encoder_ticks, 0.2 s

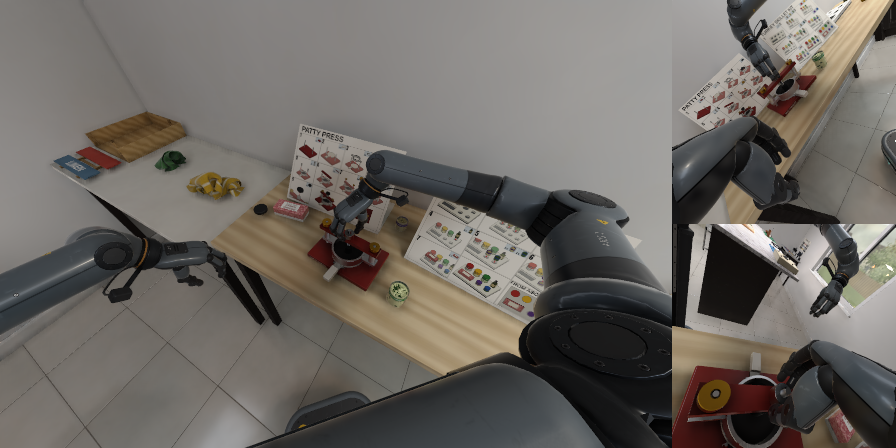R joints 49 65 -53 101 110 -67 -63, 531 -174 128, 1 0 -100, -15 99 0, 32, tips 17 22 123, 26 71 125, 6 71 125, -13 40 67. L joints 33 84 -47 122 101 -45 -35, 485 215 133, 1 -2 -100, -34 94 -2, 34, tips 17 -22 124, 26 -72 125, 6 -72 124, -13 -40 66. Torso joints 792. Base. Camera 126 -21 645, 65 -18 -74, -27 -96 0
2609,2786,1442,3193,3298,1287,1328,32,17,22,123,26,71,125,6,71,125,-13,40,67,2427,3005,1518,3438,3192,1537,1655,34,17,-22,124,26,-72,125,6,-72,124,-13,-40,66,792,0,0,2048

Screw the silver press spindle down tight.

2657,2702,1438,3082,3332,1109,1116,33,17,22,123,25,71,125,6,72,125,-13,40,67,2426,3006,1518,3438,3193,1537,1654,34,17,-21,124,26,-72,125,6,-72,125,-13,-40,66,792,0,0,2048
